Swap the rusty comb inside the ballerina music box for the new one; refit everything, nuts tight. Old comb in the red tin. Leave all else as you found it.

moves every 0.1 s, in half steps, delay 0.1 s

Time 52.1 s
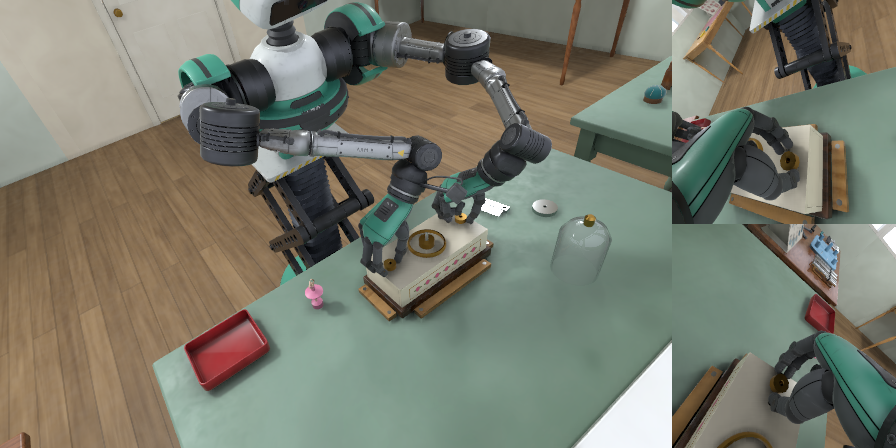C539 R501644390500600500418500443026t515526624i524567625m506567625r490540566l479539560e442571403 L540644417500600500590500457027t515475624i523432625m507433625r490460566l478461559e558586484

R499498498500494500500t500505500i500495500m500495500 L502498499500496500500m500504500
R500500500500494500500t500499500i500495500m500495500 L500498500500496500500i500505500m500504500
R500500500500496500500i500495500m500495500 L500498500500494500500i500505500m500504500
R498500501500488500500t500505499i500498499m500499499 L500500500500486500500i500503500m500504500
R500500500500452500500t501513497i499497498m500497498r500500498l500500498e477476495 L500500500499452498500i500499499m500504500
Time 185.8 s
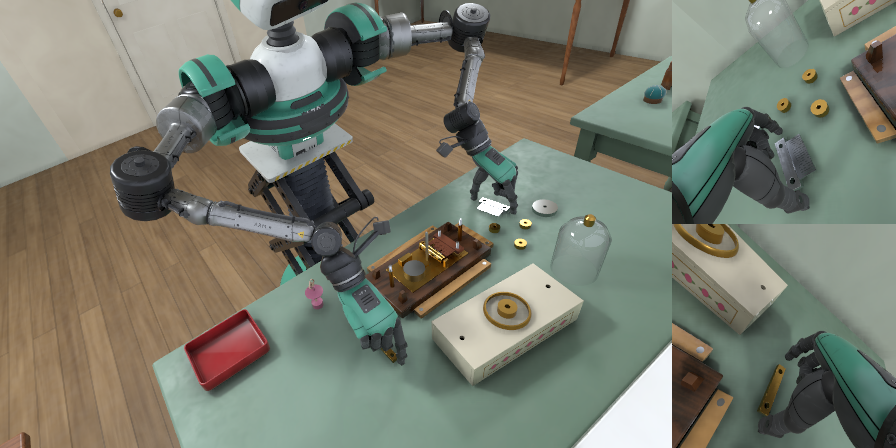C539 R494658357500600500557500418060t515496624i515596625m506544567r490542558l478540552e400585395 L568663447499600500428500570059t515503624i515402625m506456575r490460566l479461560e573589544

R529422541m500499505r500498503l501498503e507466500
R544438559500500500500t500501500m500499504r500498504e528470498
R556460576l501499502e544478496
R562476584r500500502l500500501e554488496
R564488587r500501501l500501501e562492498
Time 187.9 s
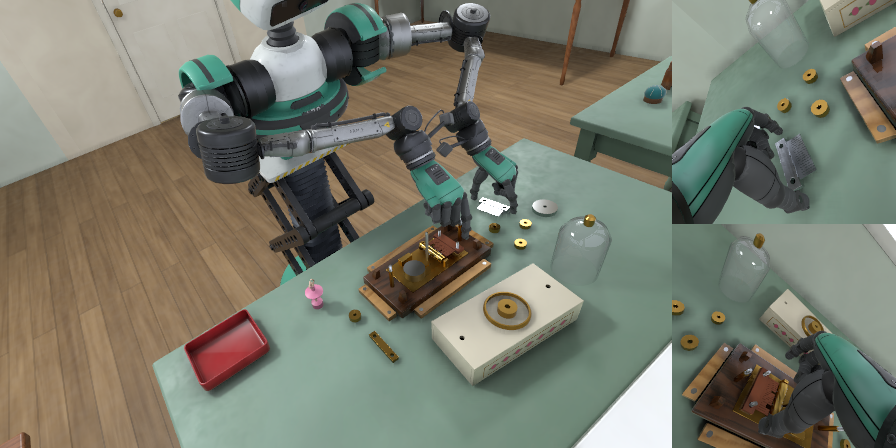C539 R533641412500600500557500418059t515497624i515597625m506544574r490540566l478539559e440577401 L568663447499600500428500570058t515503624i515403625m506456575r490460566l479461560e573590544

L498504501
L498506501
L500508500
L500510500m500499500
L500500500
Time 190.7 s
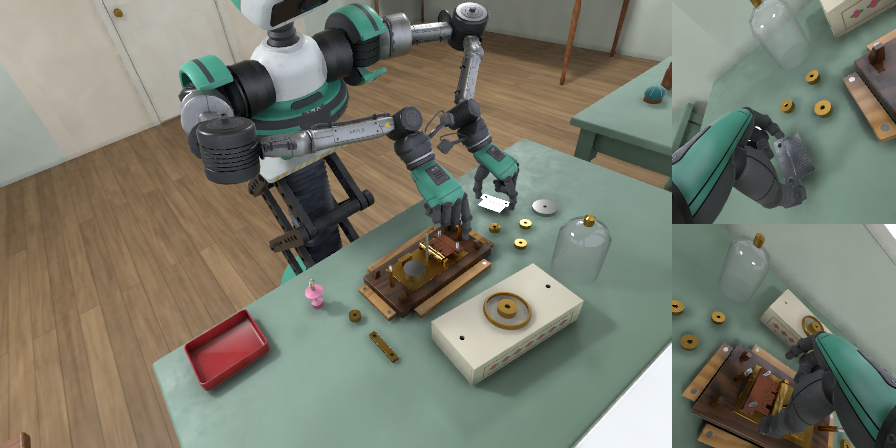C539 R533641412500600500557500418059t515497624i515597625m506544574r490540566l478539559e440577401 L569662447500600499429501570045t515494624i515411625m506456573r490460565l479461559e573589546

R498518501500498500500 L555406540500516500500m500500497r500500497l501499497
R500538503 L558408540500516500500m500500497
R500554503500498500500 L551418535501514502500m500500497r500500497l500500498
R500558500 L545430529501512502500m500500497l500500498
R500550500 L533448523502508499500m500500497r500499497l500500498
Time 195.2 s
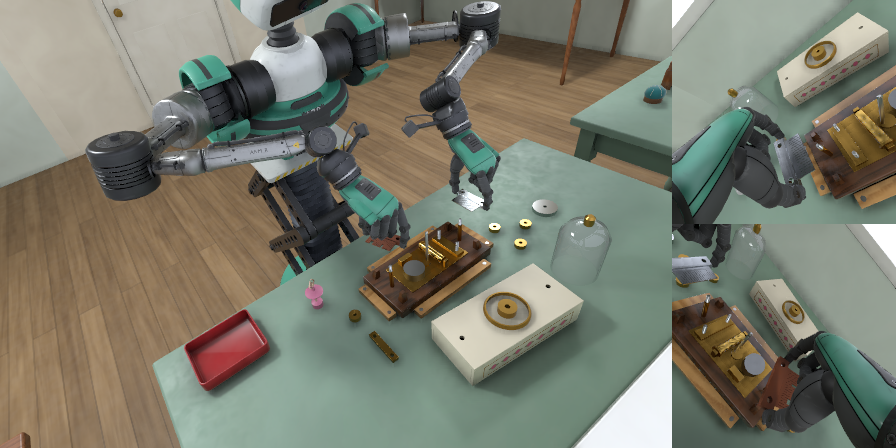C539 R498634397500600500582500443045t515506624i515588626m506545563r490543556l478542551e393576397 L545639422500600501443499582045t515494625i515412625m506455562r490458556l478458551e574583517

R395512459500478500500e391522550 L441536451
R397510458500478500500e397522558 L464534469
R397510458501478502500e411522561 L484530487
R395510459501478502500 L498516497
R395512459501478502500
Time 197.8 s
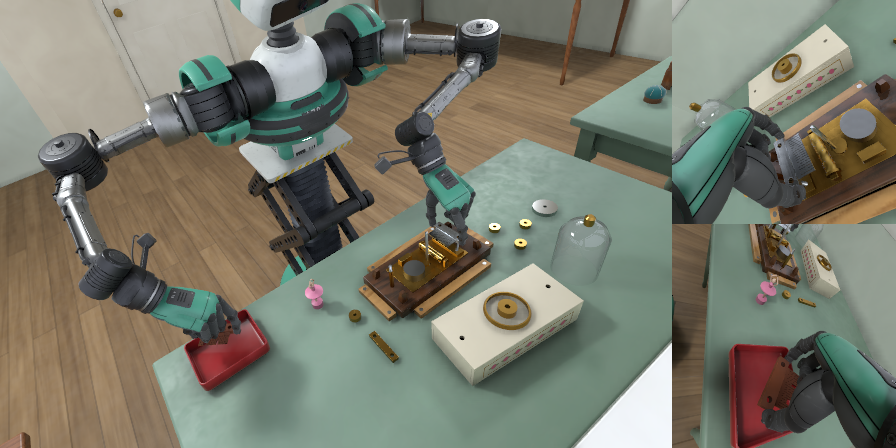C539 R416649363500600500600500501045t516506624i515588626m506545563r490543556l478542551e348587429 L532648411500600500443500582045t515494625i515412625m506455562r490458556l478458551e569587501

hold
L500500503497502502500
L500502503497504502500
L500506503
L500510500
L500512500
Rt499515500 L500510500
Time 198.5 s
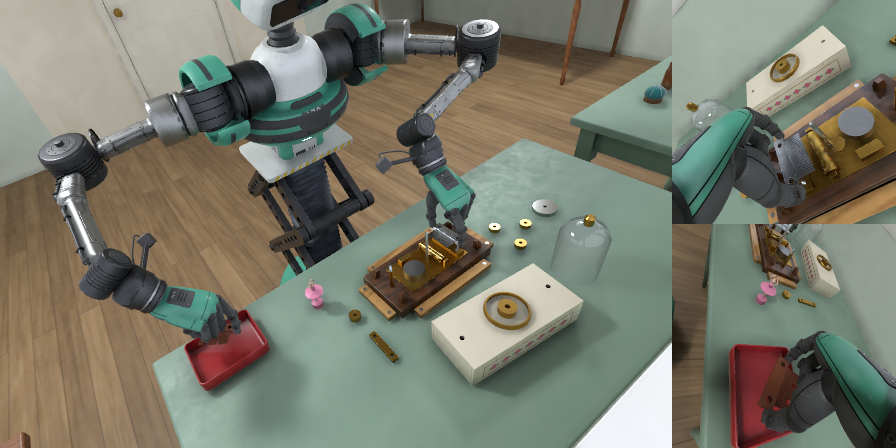C539 R416649363500600500600500501045t516506624i515588626m506545563r490543556l478542551e348587429 L532649411499600498445501583045t515494625i515412625m506455562r490458556l478458551e569588502

L501512502
L501496502
hold
hold
hold
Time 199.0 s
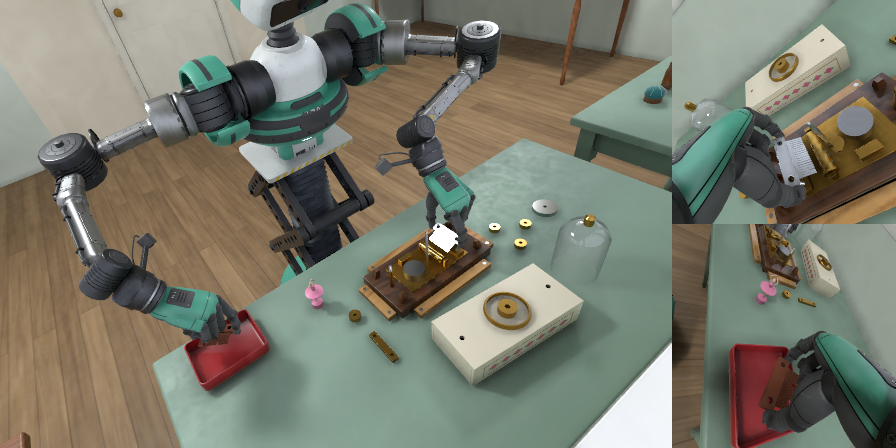C539 R416649363500600500600500501045t514506624i515588626m506545563r490543556l478542551e348587429 L532650411499600498445501583045t515494625i515412625m506455562r490458556l478458551e569588502

Rt502516499
hold
R502506499
R507522495 L500494500
R509536496
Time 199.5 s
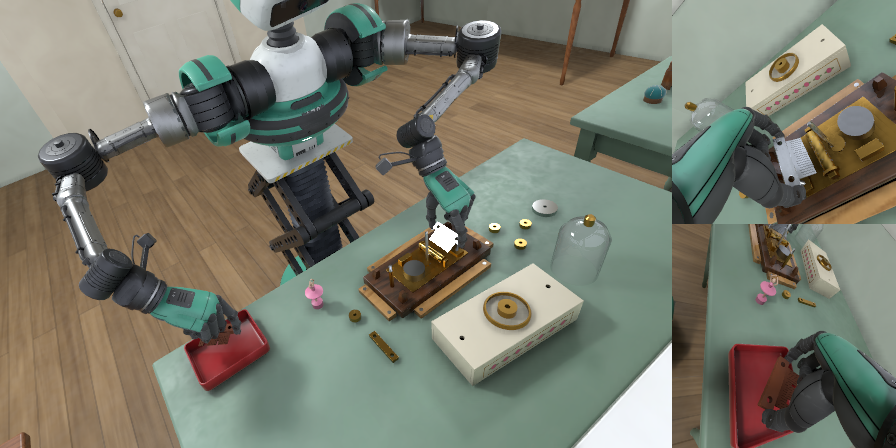C539 R417650363500600500600500501045t515506624i515588626m506545563r490543556l478542551e349587429 L532650411499600498445501583045t515494625i515412625m506455562r490458556l478458551e569588502

R505546497 L500494500
R502544499
R500536500
R500520500
hold
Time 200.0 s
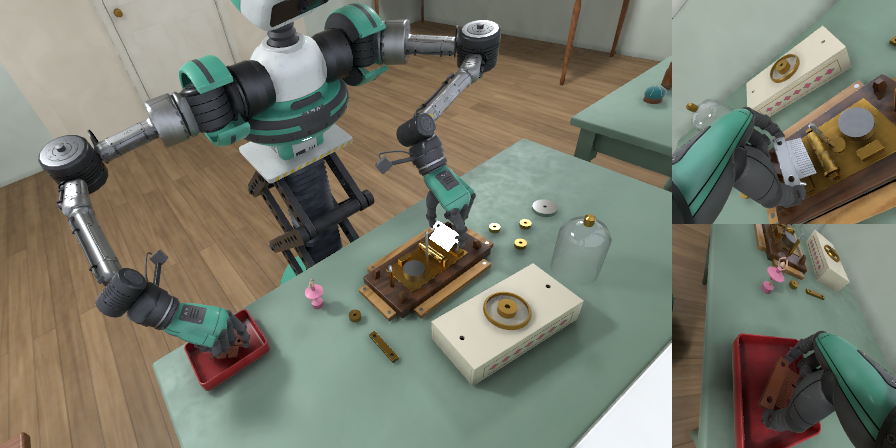C539 R418660362500600500600500501045t515506624i515588626m506545563r490543556l478542551e351587425 L532649411499600498445501583045t515494625i515412625m506455562r490458556l478458551e569588502

hold
hold
R500502500 L500500503500500503500
R500506500 L499500506500502507500
R501508502 L499502506499502508500
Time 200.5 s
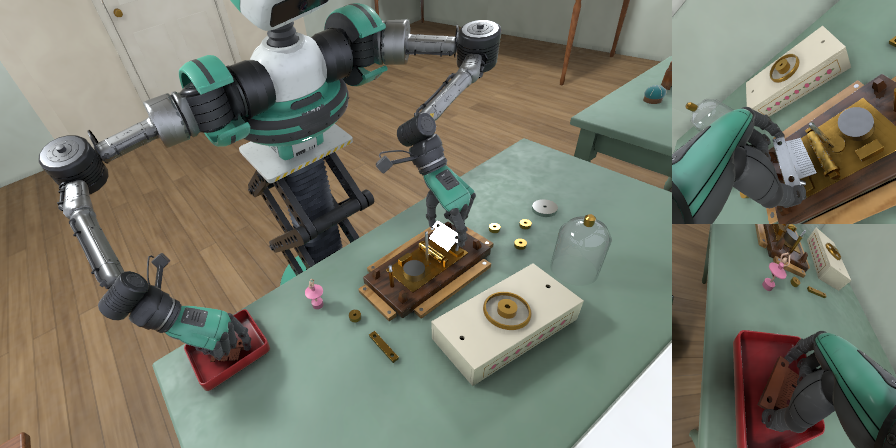C539 R418662362500600500600500501045t515506624i515588626m506545563r490543556l478542551e351587425 L532649411497600498445500583045t515494625i515412625m506455562r490458556l478458551e569588502

R501506502 L501506504
R500498500 L500498500500500500500
hold
hold
hold
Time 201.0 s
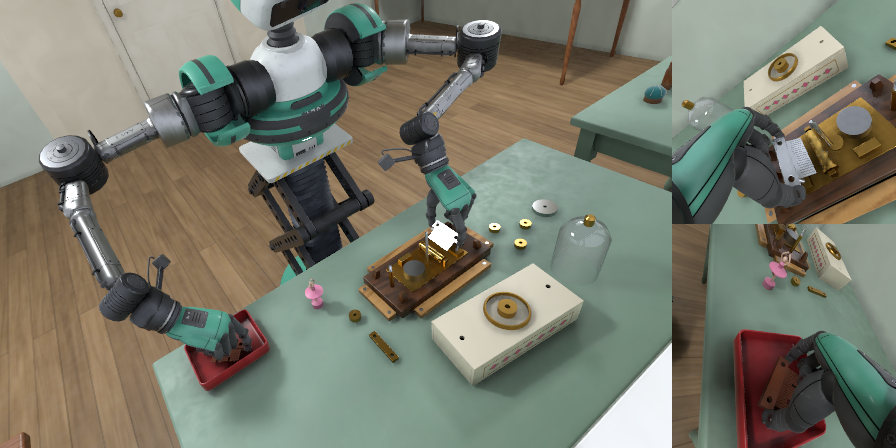C539 R418662362500600500600500501045t515506624i515588626m506545563r490543556l478542551e351587425 L532649412495600498445499584045t515494625i515412625m506455562r490458556l478458551e570589504

hold
hold
L500498503
Rt500515499
L500498503498500501500
L500502500
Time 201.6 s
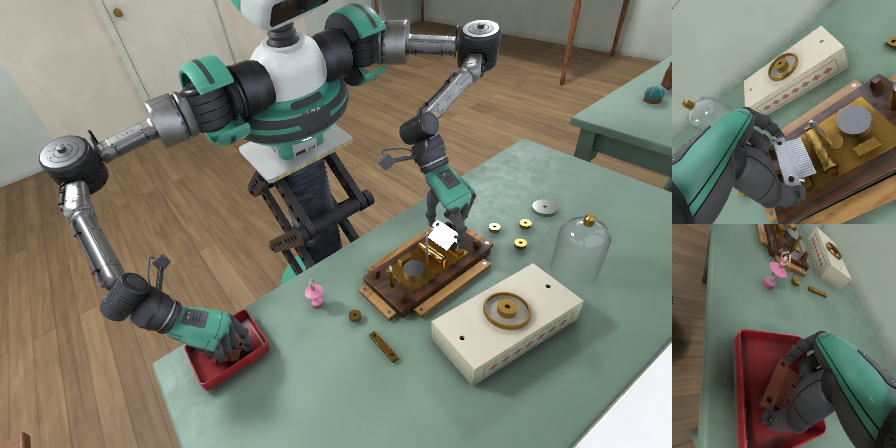C539 R418662362500600500600500501045t515506624i515588626m506545563r490543556l478542551e351587425 L532649412495600498445499584045t515494625i515412625m506455562r490458556l478458551e570589504

L500506500
L500510500
L498510501
L500510503
L501512502
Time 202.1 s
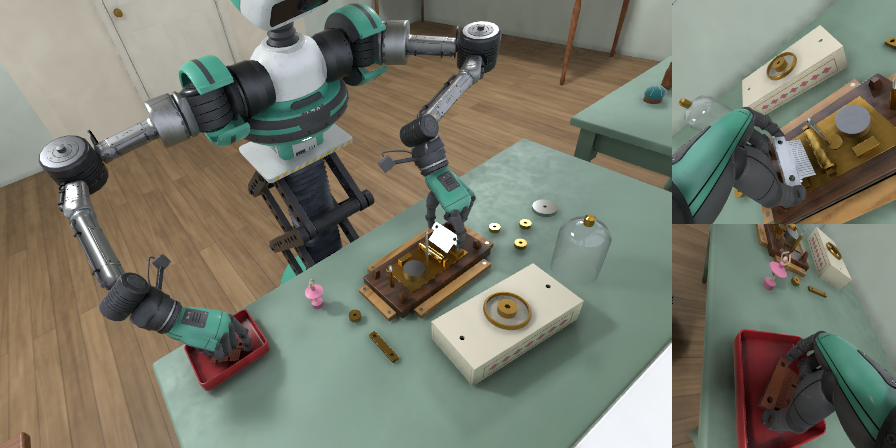C539 R418662362500600500600500501045t515506624i515588626m506545563r490543556l478542551e351587425 L532651412494600497445499584045t515494625i515412625m506455562r490458556l478458551e570590504

L501496502
hold
hold
hold
hold
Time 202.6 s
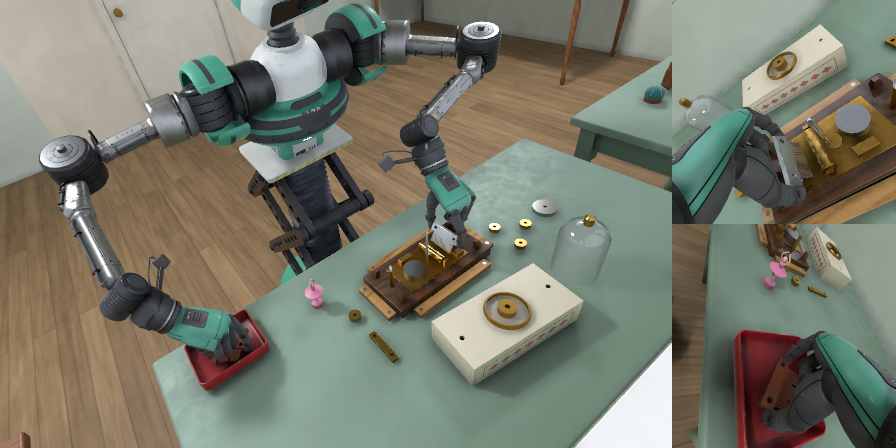C539 R418662362500600500600500501045t515506624i515588626m506545563r490543556l478542551e351587425 L532650412494600497445499584045t515494625i515412625m506455562r490458556l478458551e570590504

hold
L501502502
L501506502
L501508502
L501512502
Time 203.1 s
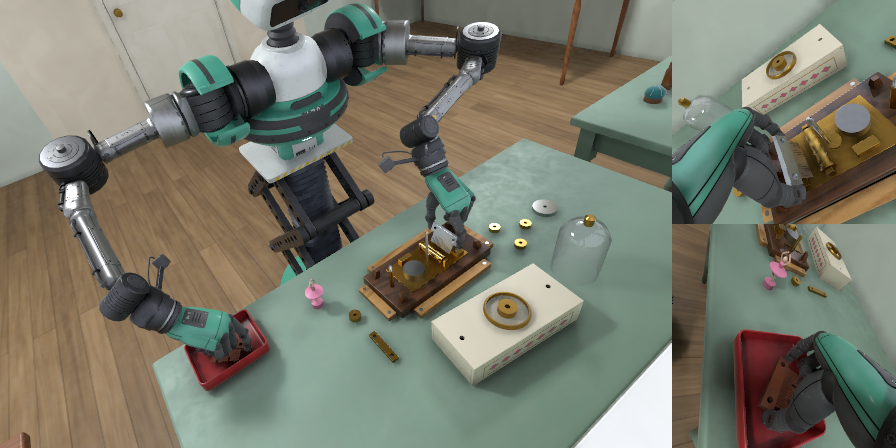C539 R418662362500600500600500501045t515506624i515588626m506545563r490543556l478542551e351587425 L532651412494600497445499584045t515494625i515412625m506455562r490458556l478458551e570590504

L501512502
L501512502
L501512502
L501516502
L501516502
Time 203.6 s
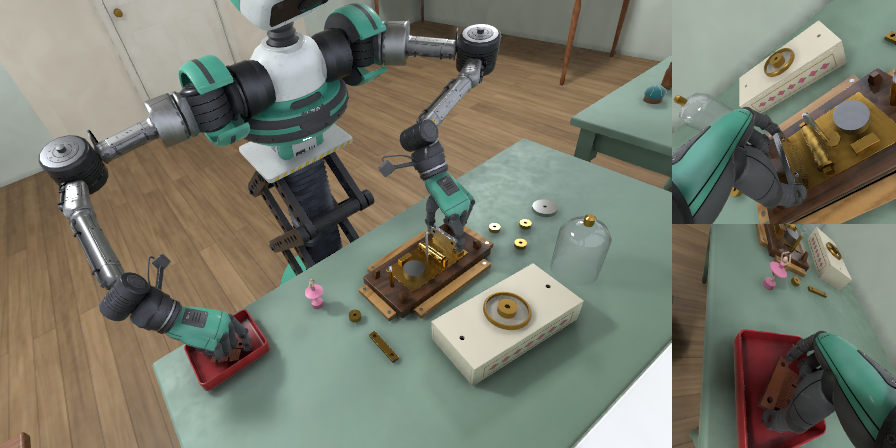C539 R418662362500600500600500501045t515506624i515588626m506545563r490543556l478542551e351587425 L532653412495600497445499584045t516494625i515412625m506455562r490458556l478458551e570591504

L500514500
L500510500t501487498i501515498r500499500
L500498503t501487498i501515498
Lt500487498i501515498
Lt499487498i500511498
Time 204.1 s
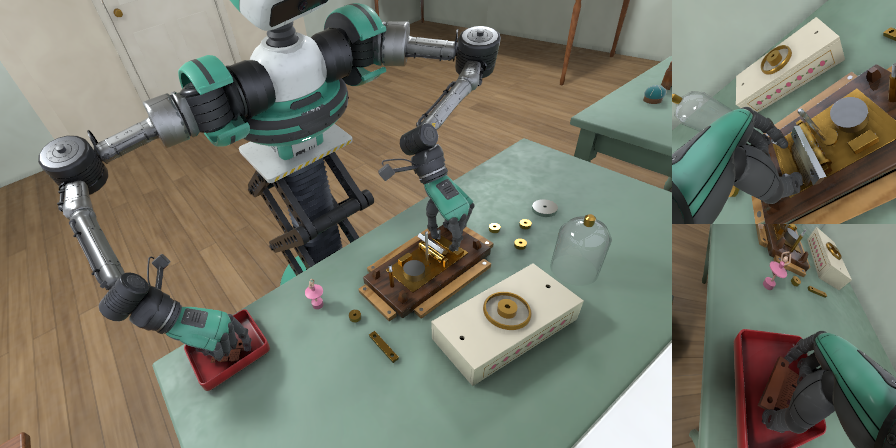C539 R418662362500600500600500501045t515506624i515588626m506545563r490543556l478542551e351587425 L531655412495600497446499584023t517480624i516428625m506455562r490457556l478458551e569592504

Lt498489498i500508498
Lt498490498i500507499
Lt498492498i500505499
Lt497492499i500504500
Lt497493499i500504500
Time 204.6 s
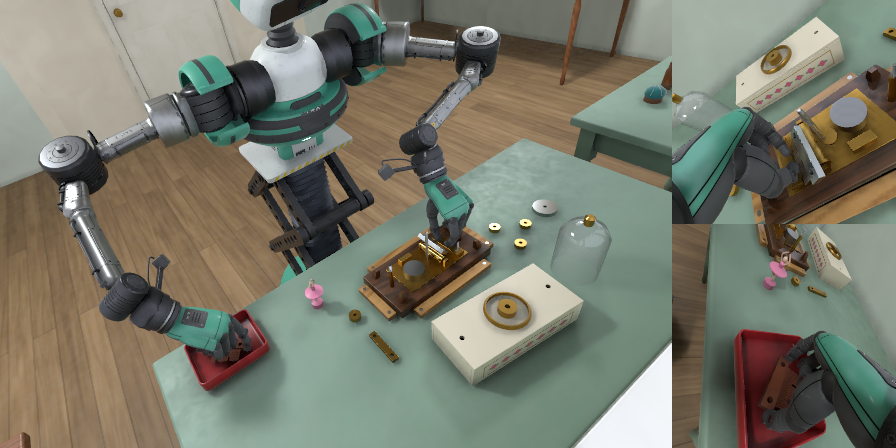C539 R418662362500600500600500501045t515506624i515588626m506545563r490543556l478542551e351587425 L531655412495600498446499584002t519466622i517442622m506455562r490457556l478458551e569592504

L503502500t497493499i500504500
Lt497495499i500505499
Lt498496499i501505499
L500500500t498496499
Lt498495499i501505499
hold
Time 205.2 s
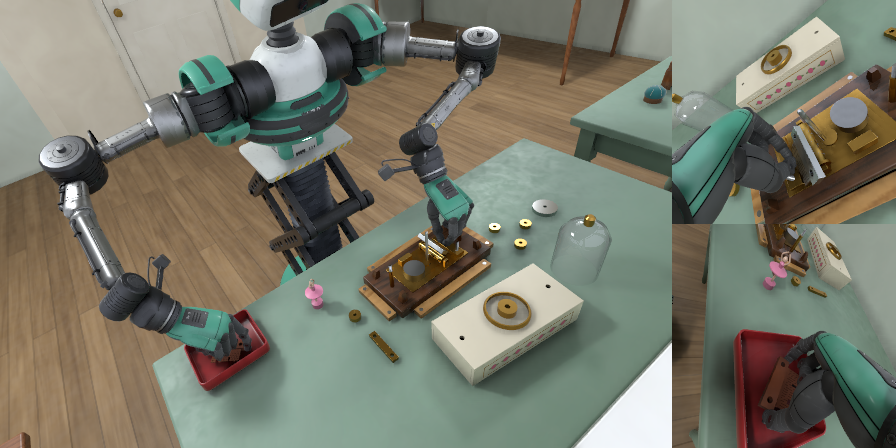C539 R418662362500600500600500501045t515506624i515588626m506545563r490543556l478542551e351587425 L531655412495600498445499584000t518458621i517447623m506455562r490457556l478458551e569592504

Lt499495498i501506498
Lt499494498i501507498
Lt498498500i500503500m500499499r500499498l500499499
Lt498504501i499497501m500499500r500499499l500499500
Lt498503501m500501503r500501502l501501502
Lt499501501i499500500m500501504r500502503l501502503
Lt499495499i501506498m500501504r500501503l501502503
Lt500491497i502511496m500500501r500500501l500500501
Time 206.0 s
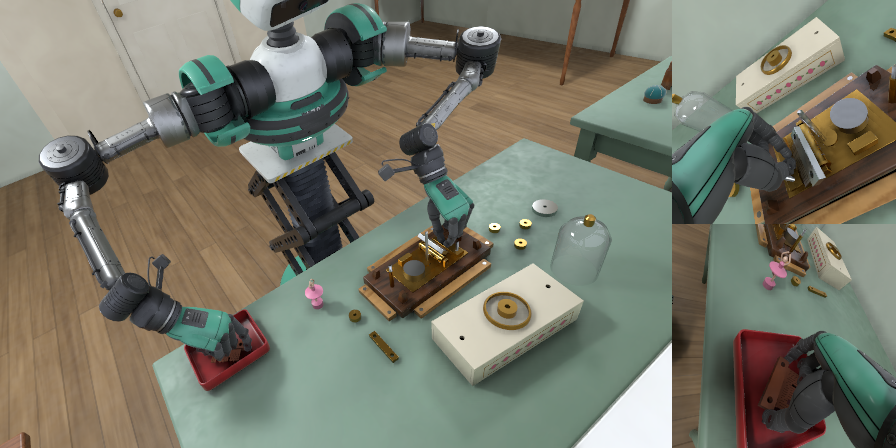C539 R418662362500600500600500501045t515506624i515588626m506545563r490543556l478542551e351587425 L531655412494600498445499584000t517459623i516445624m507456565r490458558l479459552e569592504

L501500502t500492497i502509497m500500498r500499499l500499499
Rt502515500 Lt499502501i500499501r500499497l500499498
Li499498501m500500499r500500499l500500499
Lm500500502r500501501l501501501
Rt501515500i501486500 Lt499500500i500501500m500500503r500501503l501501502
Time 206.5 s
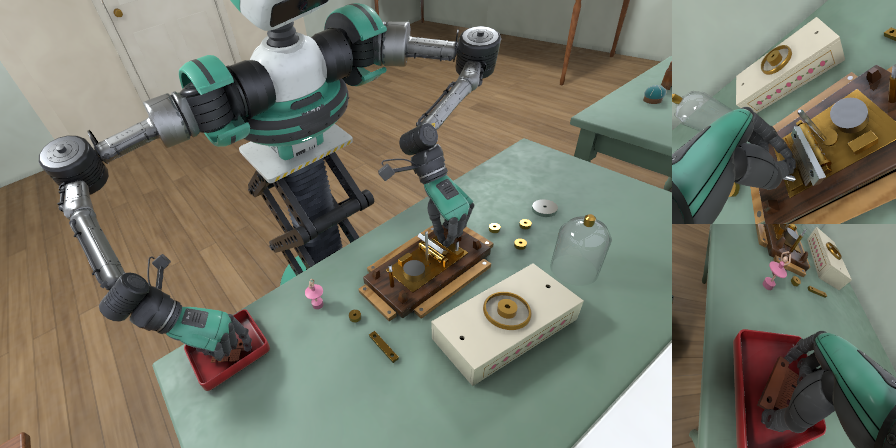C539 R418662362500600500600500501045t516506624i515588626m506545563r490543556l478542551e351587425 L531655412494600498445499584000t516459623i516445625m507455564r490458557l478459552e569592504

Rt500507500i500493500 L500486500t500494498i501507498
Rt499500500i500501500 L500466500t500490496i502511495m499500500r499500500
Rt500499500 L490452497500500497500t501490496i502510496m500500498r499499498l500499499
Rt500498500i500501500 L474454491503498493500t499499500i500501500m500500497l500499498
Rt500498500i500502500 L464466487504498492500t499501502i499498502m500501509r500502508l500502507
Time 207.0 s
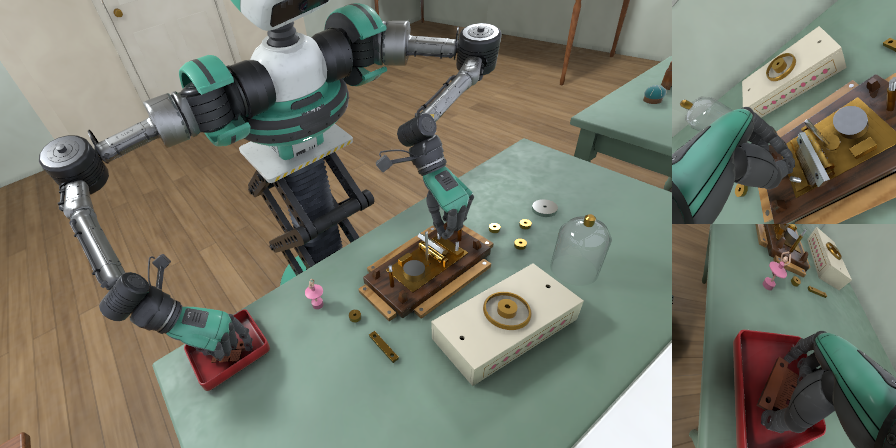C539 R418662362500600500600500501048t515504624i515590625m506545563r490543556l478542551e351587425 L530648411496600498445499584000t516457623i517447624m506455565r490458558l478459553e569590503

Rt500497500i500503500 L465480485503498493500i499499502
R500486500t500496500i500504500m500499504r500498503l500500502 L478490489t499499501i500502501m500500508
R500464500m500500506r500498506l501498505 L489494495500500497500t500496498i501506498m500500501r500500501l501500501
R504450502500502500500m500500506r500498506l501497505 Lt501489496i502512496m500500497r500499498l501499498
R510448500500504500500m500500506r500500502l501498504 L501500502500500500500t502484494i503516494r500500497
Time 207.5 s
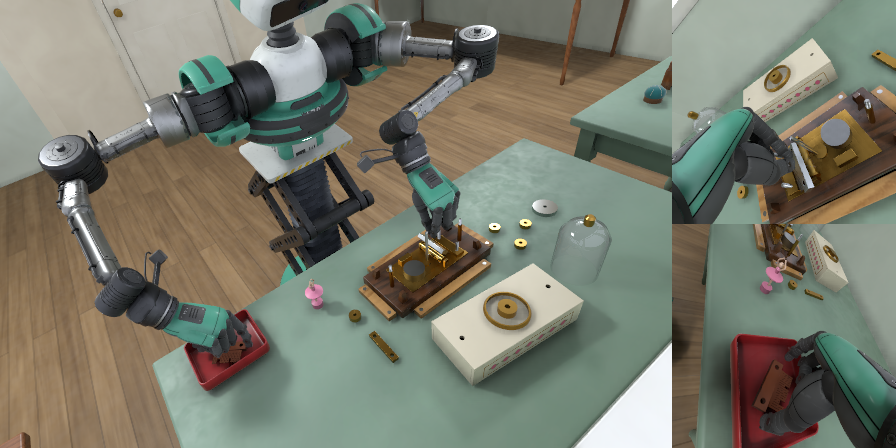C539 R418657362500600500600500501054t515500624i515594625m506544568r490541560l478541555e351586425 L524644409500600500444500583000t515458624i516447626m506457574r490460566l479461560e566588496

R530460498500512500500m500499505r500500502l500500502 Lt501494498i501506498m500500497r500500497l501500497
R560476494500522500500r500500502l500500502 L500500500t501497499i501504499m500500497r500500497l500500497
R584488494500530500500m500500502r500499503 Li500503499m500500497r500500497
R599494494500536500500r500500502l500500502 Lm500500497r500499498l500499498
R603498493500538500500r500500502l501500501
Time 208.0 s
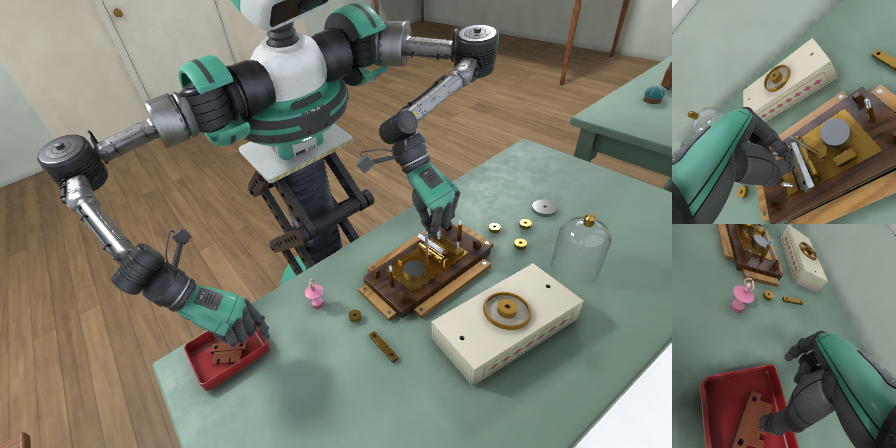C539 R432650361500600500599500484054t515500624i515594625m506543574r490540564l478539558e352586424 L524645409500600500444500583000t515458624i517447626m506456569r490460561l479461555e566588496

R606502494500538500500l501500501
R605502492497538500500 Lm500500501
R605502492497538500500
R605502492497538500500e567486445
R606502494497538500500
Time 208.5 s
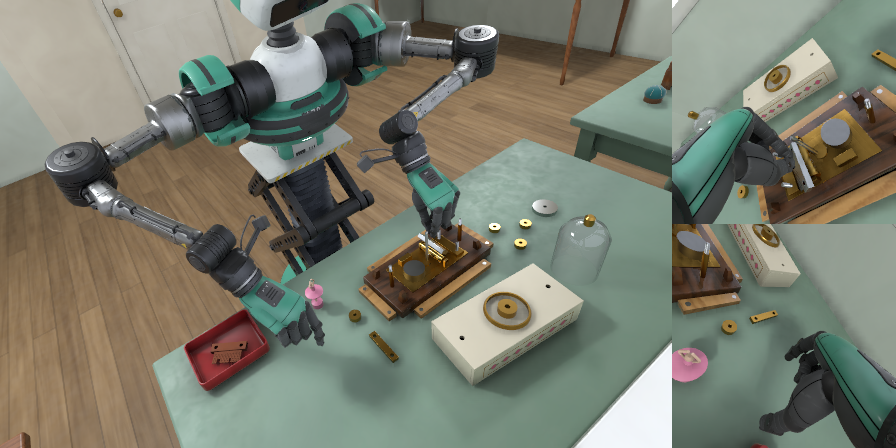C539 R459650360500600500588501452054t515500624i515594625m506544574r490540566l479539559e363585412 L524645409500600500444500583000t515458624i517447626m506457568r490459560l479460554e566588496

R605500492497540500500 Lt500497499
R603502493500540500500
R596500493500536500500
R584502494498530501500
R565500495497524500500 Li501503499
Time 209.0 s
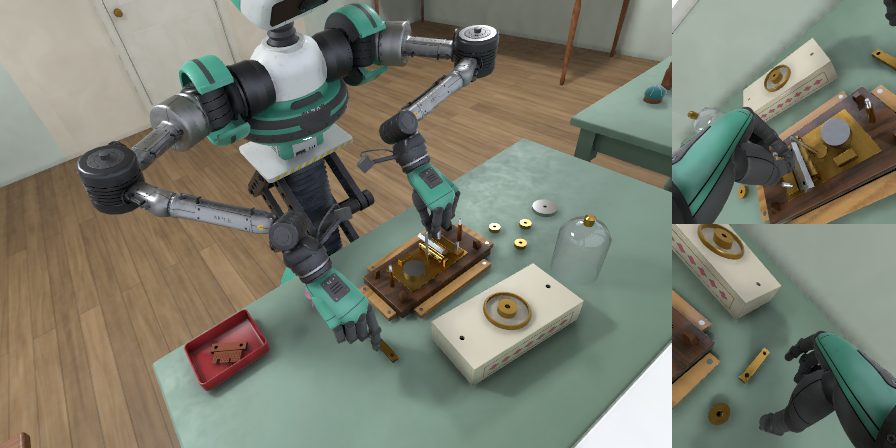C539 R485651358500600501567501426054t515500624i515594625m506544574r490540566l479539559e386582399 L524645409500600500444500583000t515458624i517447626m506456568r490459560l479460554e566588496

R547500497497518500500e552496487
R526500499499510498500
R510498497500504500500 Lt500497498
hold
hold
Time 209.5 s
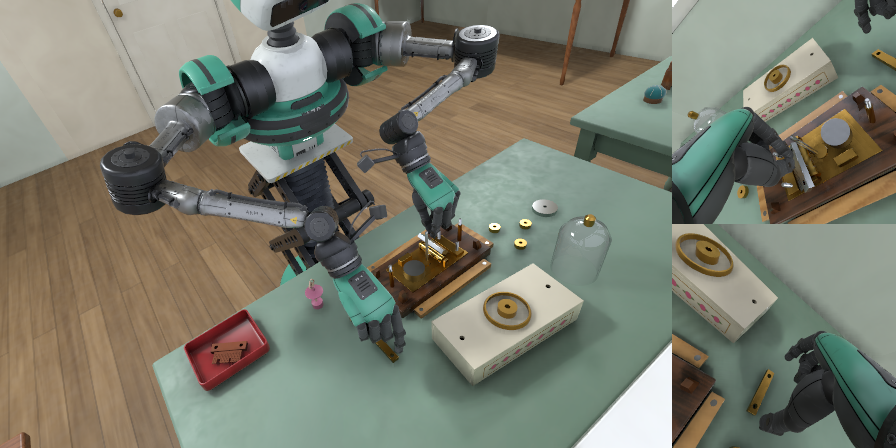C539 R494651357500600500559500419054t515500624i515594625m506544574r490540566l479539559e398582395 L524645409500600500444500583000t515458624i517447626m506456568r490459560l479460554e566588496

R498500501
hold
hold
R498500501
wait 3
Lt500503501i499497501r500500501l500500501
Lt500526504i498479503m500500503r500500502l500500502
Lt498542502i498457500m500500505r500502503l500500503
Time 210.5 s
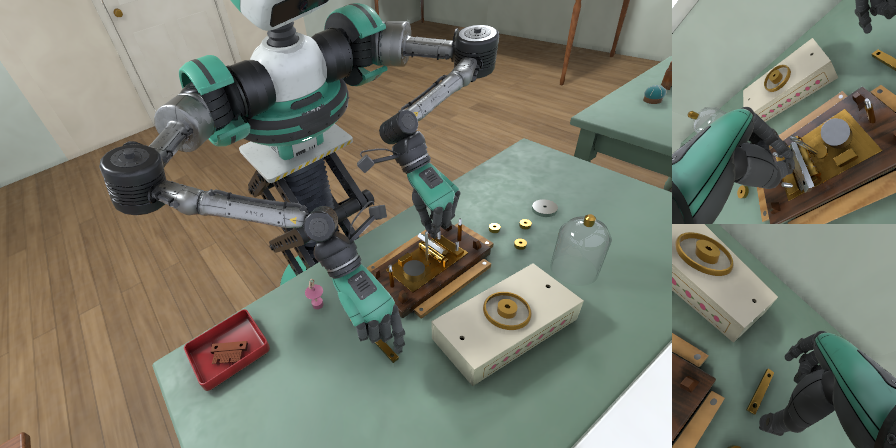C539 R494651357500600500559500419054t515500624i515594625m506544574r490540566l479539559e398582395 L524645409500600500444500583000t515460624i517444627m506457568r490459561l478460555e566588496

Lt501544499i499457497m500500505r500502503
Lt501530497m500500502r500500502l500500502
Lt501517496i500484495m500500501r500500502
Lm500500501r500499501
Lr500499501l500501501
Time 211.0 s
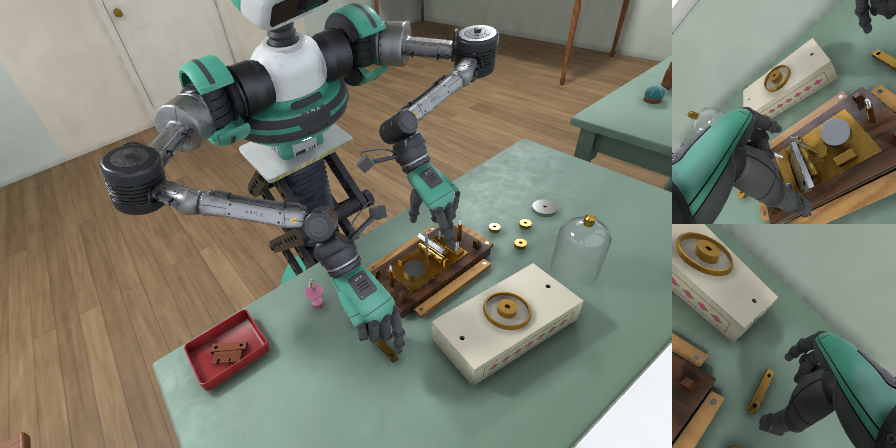C539 R494651357500600500559500419054t515500624i515594625m506544574r490540566l479539559e398582396 L524645409500600500444500583068t515511623i515398625m506457574r490461565l478460558e566588496

Lt500501500r500499501
Li500496499
Li500497499l501500501
Lt500499500i500501500
L500502500t500494502i500507502
L500508500t500490501i500509501e499496498
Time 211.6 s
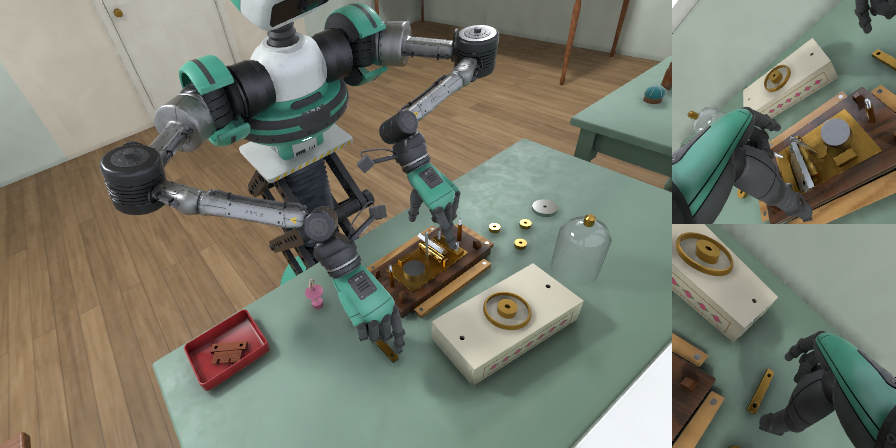C539 R494651357500600500559500419054t515500624i515594625m506544574r490540566l479539559e398582396 L524645409500600500444500583071t515513623i515396624m506457574r490460566l479461560e566588496

L500512500t500491501
L500510500
L500512503t500497500i500503500
L500512500t500499500i500499500
L500512500i500499500
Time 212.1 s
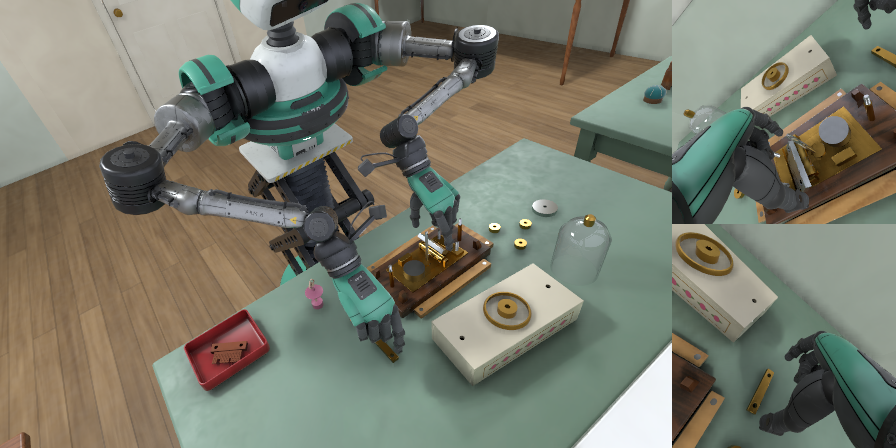C539 R494651357500600500559500419054t515500624i515594625m506544574r490540566l479539559e398582396 L524647409500600500444500583055t515502624i515406625m506457574r490459566l479461560e566589496

L500510500
L500510500
L500512500
L500512500
L501512502
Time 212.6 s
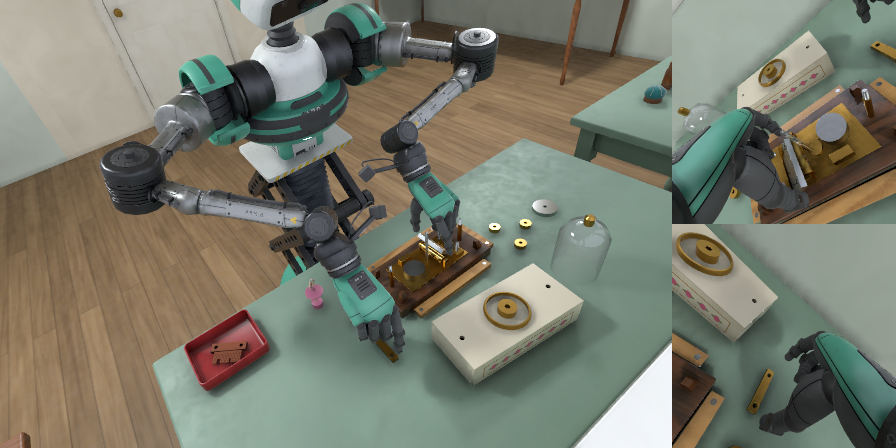C539 R494651357500600500559500419054t515500624i515594625m506544574r490540566l479539559e398582396 L524650409500600500444500583055t515501624i515405625m506457574r490459566l479461560e566590495

L500510500
L500508500
hold
hold
hold
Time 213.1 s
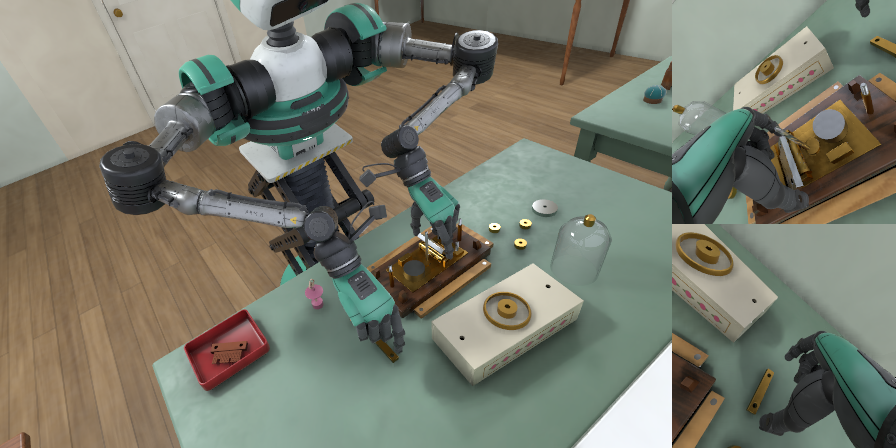C539 R494651357500600500559500419054t515500624i515594625m506544574r490540566l479539559e398582396 L524653409500600500444500583056t515501624i515405625m506457574r490459566l479461560e565592495

R500514503500502500500t499497500i500503500 Lt500496500i500505500
R501530504500506500500 Lt500495500i500506500
R501544504t500497500 Lt500495500i500505500
R501544502 Lt500495500i500506500
R498538501 Lt500499500i500506500
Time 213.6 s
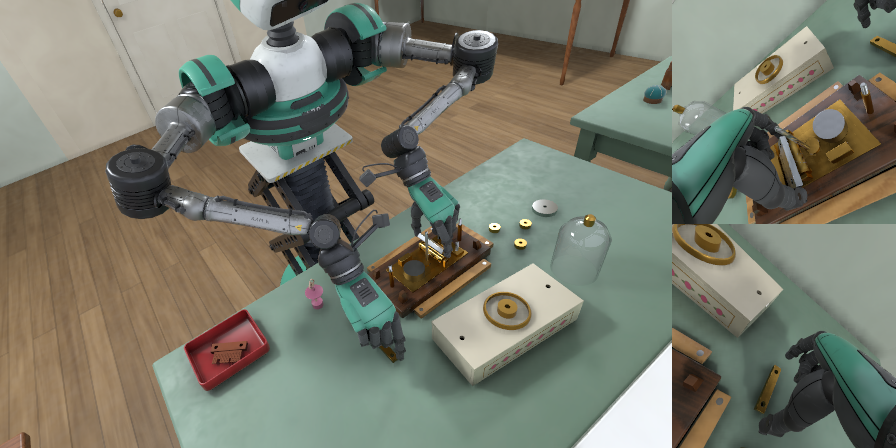C539 R494658358500600501556501417059t515496624i515597625m506544574r490540566l479539559e399584395 L524653409500600500444500583048t515497624i515411625m506457574r490459566l479461560e565592495

R500526500 Li500501500
R501514502 Lt500493500i500505500m500500499r500500499l500500499
Lt501486500i501510500m500500497r500500497l500500497
Lt501483500i501515500
L498498501m500500497r500500497l501500497
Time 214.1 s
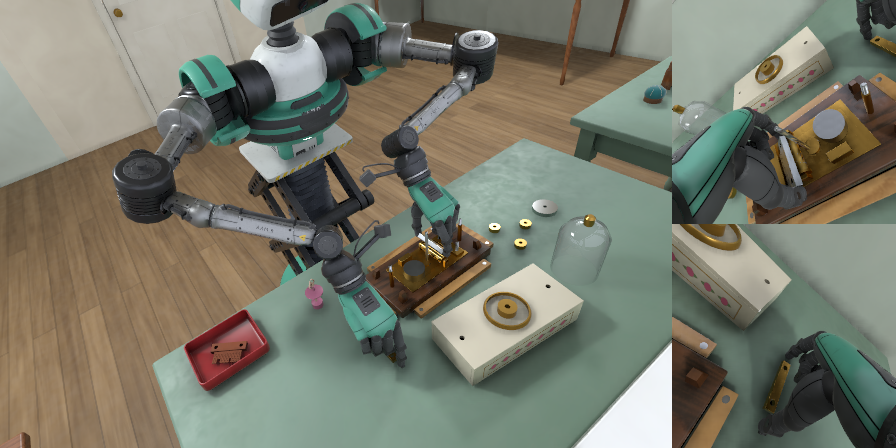C539 R494663358500600500557500418060t515496624i515597625m506544574r490540566l479539559e400587395 L524653409500600500444500583045t515495624i515412625m506457572r490459564l479461558e565592495

L498492501t500484499i501517499m500500497r500500497l501499498
L500486500m500500497r500500497l501499498
L500476500m500500497r500500497l500500498
L500466500
L500452500m500500497r500500497l500500498
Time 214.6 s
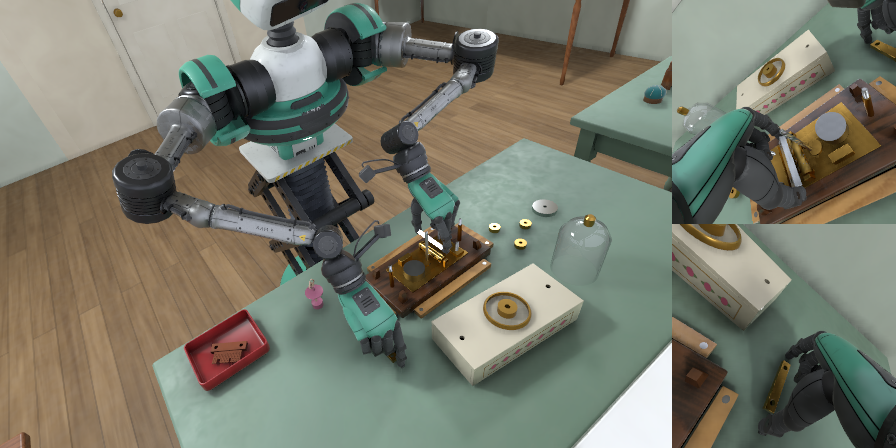C539 R494663358500600500557501418060t515496624i515597625m506544574r490540566l479539559e400587395 L524650409500600500444500583045t515495624i515413625m506456568r490460560l479460554e566591495

L500444500e503470500
L498440501t501484500m500500497l500499498e503468500
L498442501r499499498e501472502
L500464500
L500484500m500499499r500499499l500499499
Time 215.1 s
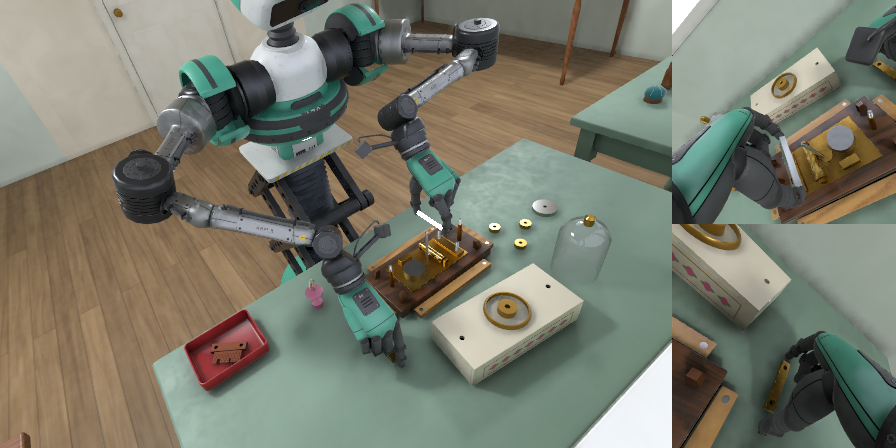C539 R494662358500600500556500417060t515496624i515597625m506544574r490540566l479539559e400587395 L524636409500600499444501583045t515495624i515414625m506456564r490459557l479459552e566584496

hold
Lt502483499m500499499r500498499
hold
hold
hold
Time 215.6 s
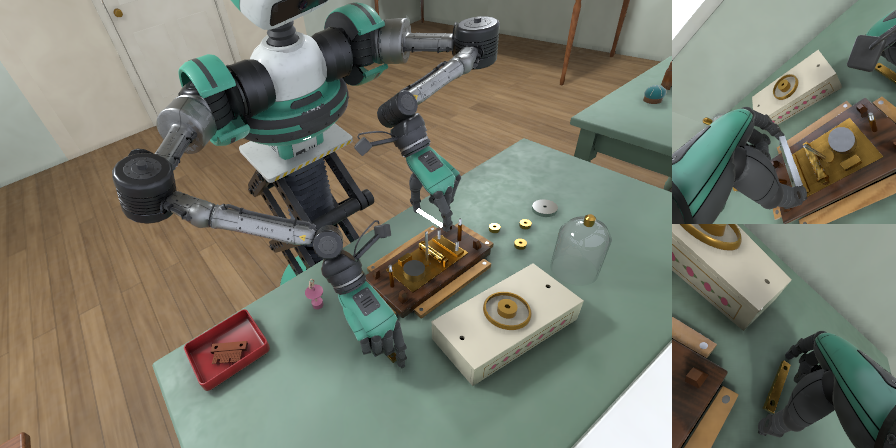C539 R494663358500600500557501418060t515496624i515597625m506544574r490540566l479539559e400587395 L524635409500600500444500583045t516495624i515413625m506455563r490457556l478458551e566584496

R499496498
hold
R500498500
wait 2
R500500500499502498500t500501500i500499500 Lt500484500
Rt500506501i500495501m500500499r500500499l500500499
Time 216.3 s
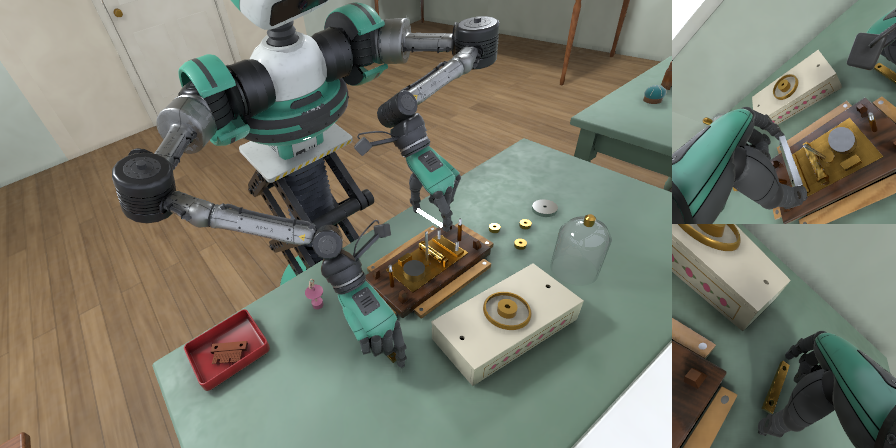C539 R494662358500600500556500417060t515496624i515597625m506544574r490540566l479539559e400587395 L524635409500600500444500583045t516495624i515413625m506455563r490457556l478458551e566584496

R498502501t500502500i500498500m500500501r500500501l500499500
R500504503t500502500i500498500m500499500r500500501
R500508503t500506501i501494501m500500498r500501499l500500499
R500510500t499500500i501500500m500500499r500501500l500501500
R500500500t500505500i500495500m500500499r500500499l500501499
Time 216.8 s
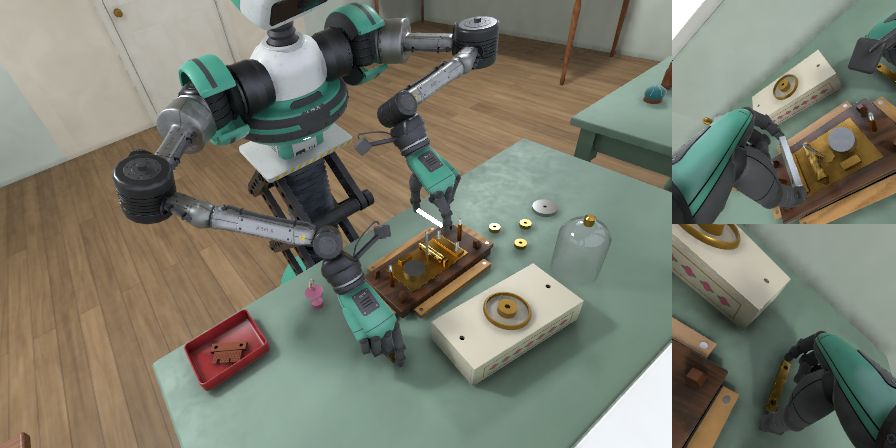C539 R494663358501600500556499417053t515500625i515593626m506543574r490540566l479539559e400587395 L524635409500600500444500583046t515495624i515414625m506455563r490457556l478458551e566584496

Rt500511500i500489500m500500497r500500497l501500498
Rt501514501i501486501l501500497
Rt501512500i501487500m500500497r500500497
R498500501t500513500i501487500m500500497r500500497l501501498
Rt500512499m500500497l501501498
